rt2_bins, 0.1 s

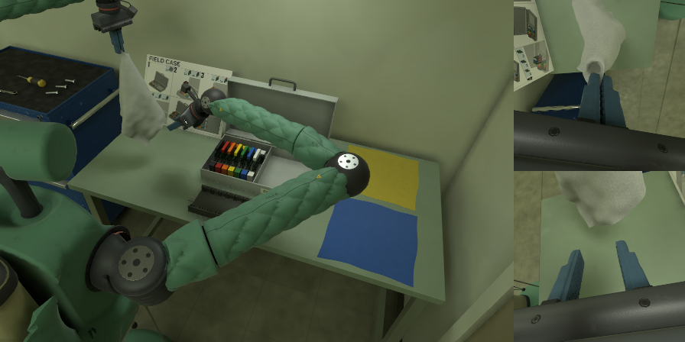R 647 6 1083, -1 78 -62, 100 1 0, 39. L 663 185 1324, -1 0 -100, -96 30 1, 2. Base. Camera -252 -603 1835, 70 22 -68, 33 -94 3

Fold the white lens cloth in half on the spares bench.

0 128 129 128 129 127 128 164 128 128 128 129 127 143 244 128 128 128
